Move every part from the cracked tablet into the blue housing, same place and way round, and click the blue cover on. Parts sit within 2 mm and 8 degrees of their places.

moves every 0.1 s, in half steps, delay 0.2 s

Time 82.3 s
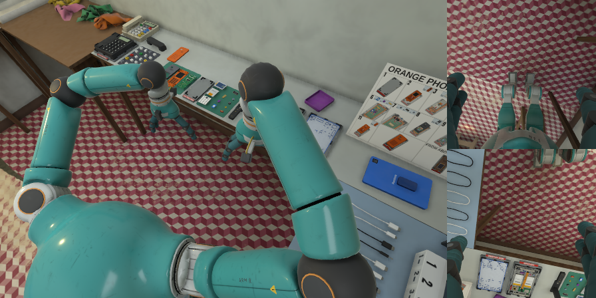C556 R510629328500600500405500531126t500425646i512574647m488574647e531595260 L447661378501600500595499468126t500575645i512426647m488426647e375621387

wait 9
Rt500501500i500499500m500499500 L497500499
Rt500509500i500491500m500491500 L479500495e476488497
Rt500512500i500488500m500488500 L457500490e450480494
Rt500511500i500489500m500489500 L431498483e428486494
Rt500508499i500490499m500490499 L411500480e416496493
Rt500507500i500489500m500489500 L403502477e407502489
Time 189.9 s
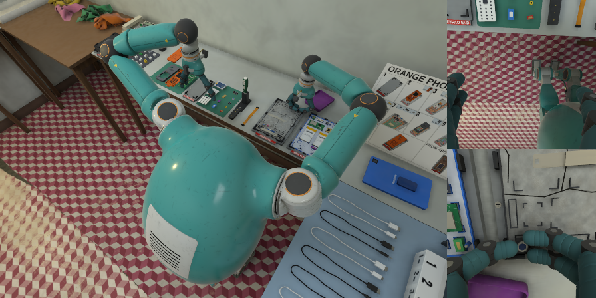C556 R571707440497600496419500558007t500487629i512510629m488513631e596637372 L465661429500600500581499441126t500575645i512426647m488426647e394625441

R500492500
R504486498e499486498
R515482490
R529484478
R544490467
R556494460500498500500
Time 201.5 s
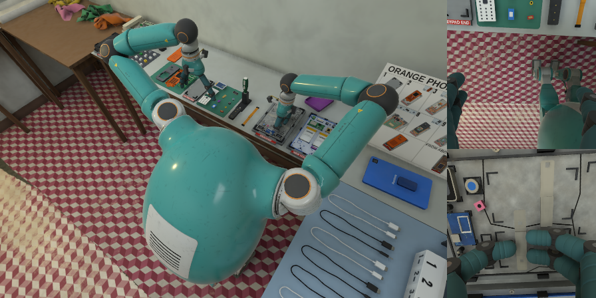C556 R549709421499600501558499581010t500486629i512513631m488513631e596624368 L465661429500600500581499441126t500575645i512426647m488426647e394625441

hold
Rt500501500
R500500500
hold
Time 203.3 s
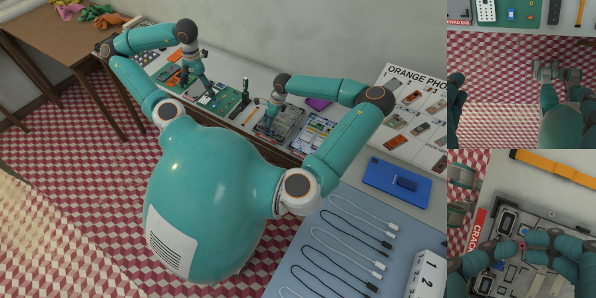C556 R533706420483598504522500598006t500488629i512511630m488511630e596628369 L465661429500600500581499441126t500575645i512426647m488426647e394625441

R501504502
R502510504499500503500
R501512502
R501508502
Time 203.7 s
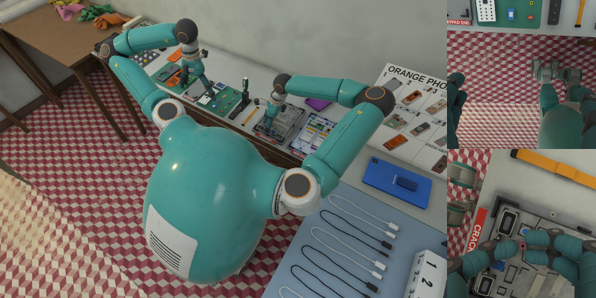C556 R533707421483598504521500598006t500488629i512511630m488511630e596629370 L465661429500600500581499441126t500575645i512426647m488426647e394625441

R500504500
hold
hold
hold
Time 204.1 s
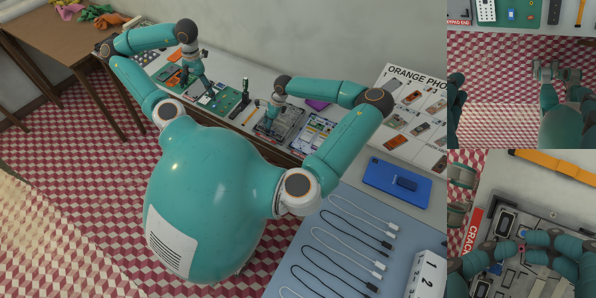C556 R533709421482598503521500598006t500488629i512511630m488511630e596630370 L465661429500600500581499441126t500575645i512426647m488426647e394625441

Rt500505500i500496500m500495500
hold
Rt500505500i500495500
Rt500499500i500495501m500500499
Rt500501499i500500499m500498499
Rt500502498i500500499m500497498
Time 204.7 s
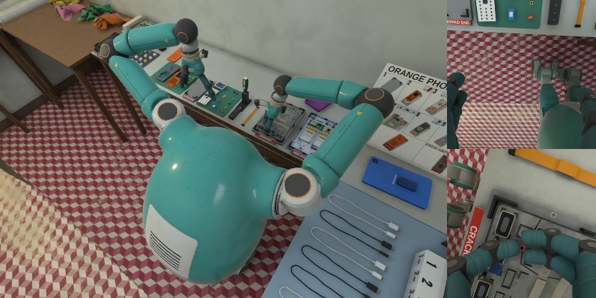C556 R533708421482598504521500598001t500490630i512507630m488509631e596630370 L465661429500600500581499441126t500575645i512426647m488426647e394625441

R500498500t500503498
R500492500m500496499
R500490500t500503498
hold
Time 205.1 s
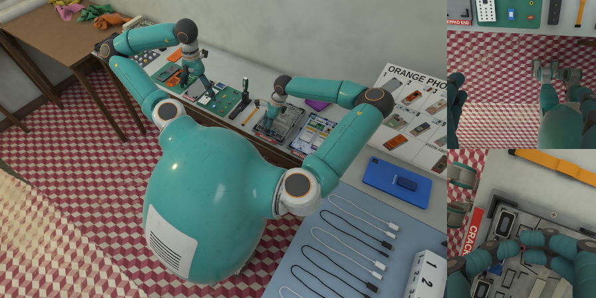C556 R533708421482598503521500598001t500490630i512506630m488509631e596630369 L465661429500600500581499441126t500575645i512426647m488426647e394625441

Rm500496498
hold
hold
R502492499
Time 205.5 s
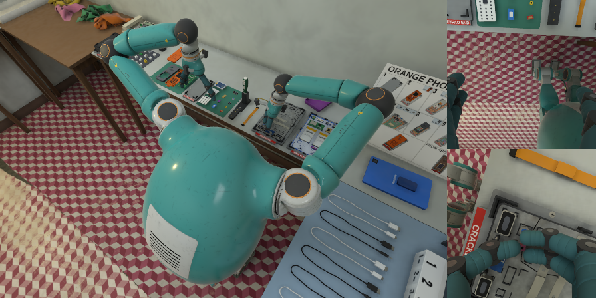C556 R533707421482598503521500598000t500490630i512506630m488509632e596629369 L465661429500600500581499441126t500575645i512426647m488426647e394625441

R504486495500502500500
R516484487500504500500
R533486477500506500500
R551490463500508500500e535488451
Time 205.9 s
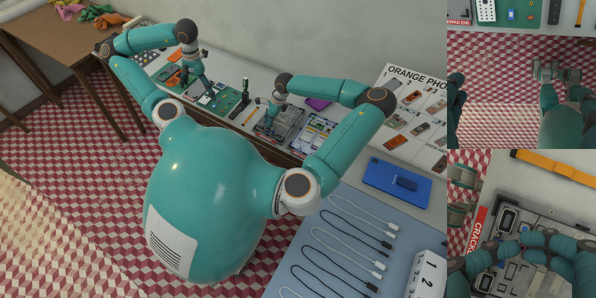C556 R535705420482598504523500597000t500490630i512506630m488509632e597628367 L465661429500600500581499441126t500575645i512426647m488426647e394625441

R563496452500510500500e543488435
R573498445500514500500e548492422
R578500442500514500500e545498417
R580500441497514499500e542500411
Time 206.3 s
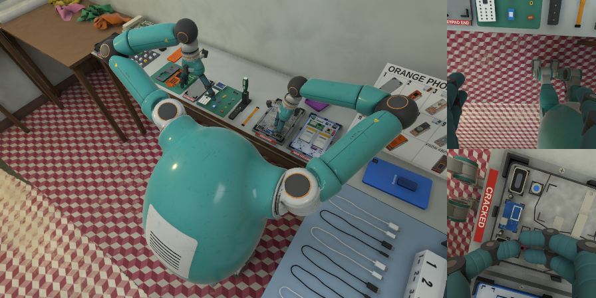C556 R548703410483598506530500595000t500490630i512506630m488509632e607626353 L465661429501600500581499441126t500575645i512426647m488426647e394625441

R580500441497514499500e535502410
R578500442500514500500e530502404
R578500442500514500500
R573502445499512498500
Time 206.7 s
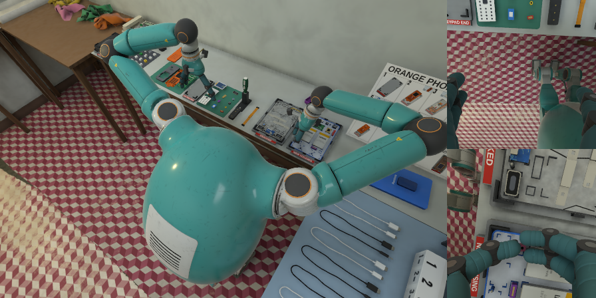C556 R566703397483598508541500591000t500490630i512506630m488509632e615626333 L465661429501600500581499441126t500575645i512426647m488426647e394625441

R563504452499512498500
R549508464500510500500
R535510476500506500500t500502499m500495497
R520512487
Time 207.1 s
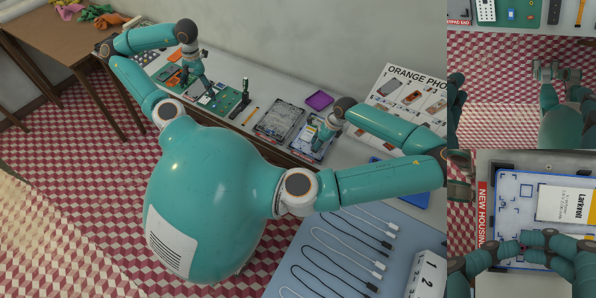C556 R579704387484598509549500587000t500490630i512506630m488509632e618628315 L465661428500600500581499441126t500575645i512426647m488426647e394625441

R509510495
hold
R500502500
hold
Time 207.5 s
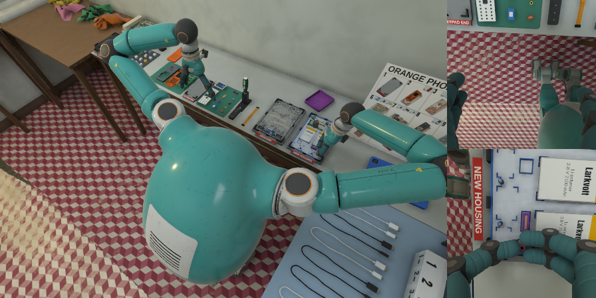C556 R582706385484598509549500587000t500490630i512506630m488509631e618629312 L465661429500600500581499441126t500575645i512426647m488426647e394625441

hold
R500504500498502501500
R498510501
R498512501
R500508500
R500504500
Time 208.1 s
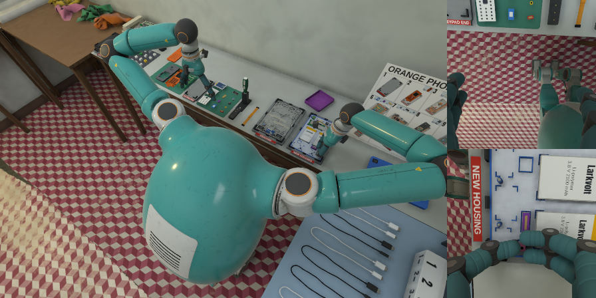C556 R582708385484598509550501587000t500490630i512506630m488509631e618630313 L465661429500600500581499441126t500575645i512426647m488426647e394625441

hold
hold
Rt500502499m500498499
Rt500501500m500500501
